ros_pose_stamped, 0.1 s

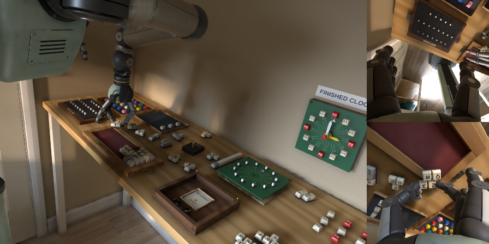R 450 33 879, 0 2 -100, -43 90 2, 29, tips 0 -25 144, 23 78 145, 0 22 146, -23 78 145. L 477 322 1082, 0 0 -100, 0 -100 0, 126, tips 0 76 145, 23 -74 147, 0 -74 147, -23 -74 147. Base. Camera -318 -627 1317, 82 41 -39, 49 -86 12
right_pose: {position: {x: 0.4496, y: 0.0332, z: 0.8785}, orientation: {x: -0.222, y: 0.975, z: 0.011, w: 0.002}}
right_gripper: {position: 0.0290}
right_thumb: {thumb_x: 0.0000, thumb_y: -0.0246, thumb_z: 0.1444}
right_index: {index_x: 0.0230, index_y: 0.0783, index_z: 0.1453}
right_middle: {middle_x: 0.0000, middle_y: 0.0221, middle_z: 0.1462}
right_ring: {ring_x: -0.0230, ring_y: 0.0780, ring_z: 0.1451}
left_pose: {position: {x: 0.4766, y: 0.3215, z: 1.0821}, orientation: {x: 1.000, y: 0.000, z: -0.001, w: 0.001}}
left_gripper: {position: 0.1261}
left_thumb: {thumb_x: 0.0000, thumb_y: 0.0757, thumb_z: 0.1449}
left_index: {index_x: 0.0230, index_y: -0.0741, index_z: 0.1465}
left_middle: {middle_x: 0.0000, middle_y: -0.0741, middle_z: 0.1465}
left_ring: {ring_x: -0.0230, ring_y: -0.0741, ring_z: 0.1465}
base: {forward: 0.0000, left: 0.0000, turn_left: 0.000}

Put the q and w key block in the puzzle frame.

right_pose: {position: {x: 0.4414, y: 0.0269, z: 0.8781}, orientation: {x: -0.094, y: 0.995, z: 0.013, w: 0.003}}
right_gripper: {position: 0.0141}
right_thumb: {thumb_x: 0.0000, thumb_y: -0.0171, thumb_z: 0.1421}
right_index: {index_x: 0.0230, index_y: 0.0787, index_z: 0.1450}
right_middle: {middle_x: 0.0000, middle_y: 0.0107, middle_z: 0.1420}
right_ring: {ring_x: -0.0230, ring_y: 0.0779, ring_z: 0.1452}
left_pose: {position: {x: 0.4764, y: 0.3214, z: 1.0820}, orientation: {x: 1.000, y: 0.000, z: -0.001, w: 0.000}}
base: {forward: 0.0001, left: 0.0000, turn_left: 0.000}
